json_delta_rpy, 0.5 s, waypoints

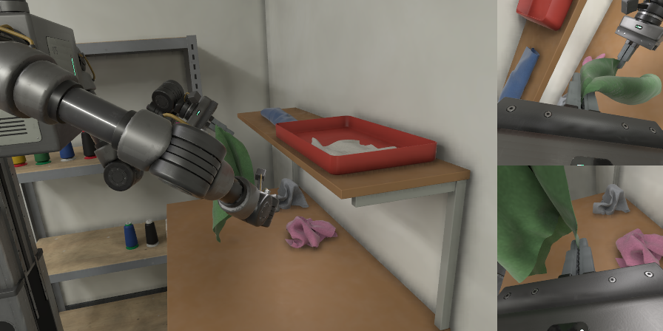R 573 -12 169, 16 92 -35, 99 -14 7, 2. L 524 62 371, 76 -25 -59, -64 -27 -72, 2. Base. Camera 358 -959 592, 20 93 -30, 97 -23 -7

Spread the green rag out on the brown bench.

{"right": {"position": {"x": -13.1, "y": 2.1, "z": 10.7}, "rotation": {"roll": -10.0, "pitch": -14.2, "yaw": -1.5}, "grip": 0.00}, "left": {"position": {"x": 3.0, "y": 7.6, "z": -2.7}, "rotation": {"roll": 8.9, "pitch": -0.7, "yaw": -6.9}, "grip": 0.00}}
